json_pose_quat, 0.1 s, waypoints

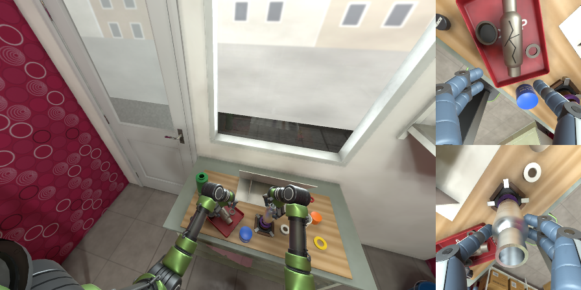R 518 -235 207, -2 -1 -100, -83 -56 3, 43, tips 0 -29 144, 12 30 146, -12 31 146. L 519 -3 164, 0 0 -100, 47 -88 0, 75, tips 0 47 146, 12 -45 147, -12 -45 147. Base. Camera 118 6 982, 75 6 -66, 8 -100 0
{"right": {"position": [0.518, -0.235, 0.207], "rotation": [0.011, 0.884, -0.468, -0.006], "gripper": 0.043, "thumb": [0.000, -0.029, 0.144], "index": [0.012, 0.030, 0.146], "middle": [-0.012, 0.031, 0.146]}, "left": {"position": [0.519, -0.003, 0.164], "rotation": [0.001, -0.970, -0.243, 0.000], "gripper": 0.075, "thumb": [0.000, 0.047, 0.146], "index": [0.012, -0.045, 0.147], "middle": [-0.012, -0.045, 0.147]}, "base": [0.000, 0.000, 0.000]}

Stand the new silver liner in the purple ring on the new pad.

{"right": {"position": [0.519, -0.235, 0.202], "rotation": [0.011, 0.881, -0.472, -0.010], "gripper": 0.029, "thumb": [0.000, -0.001, 0.134], "index": [0.012, 0.004, 0.137], "middle": [-0.012, 0.004, 0.138]}, "left": {"gripper": 0.076, "thumb": [0.000, 0.048, 0.146], "index": [0.012, -0.046, 0.147], "middle": [-0.012, -0.046, 0.147]}}
